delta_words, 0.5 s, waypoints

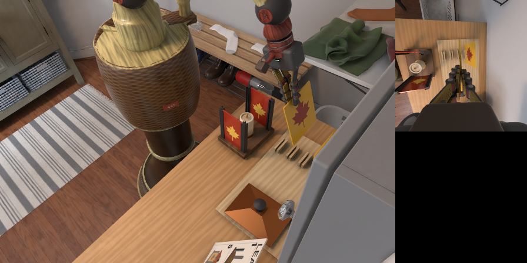R 209 652 619, 27 95 -17, 67 -31 -67, 3. Camera 956, -8 78 62, 99 10 0

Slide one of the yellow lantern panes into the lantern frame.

R left 161 up 68 away 110 tipaway 13 cw 2 tipleft 12 close 3
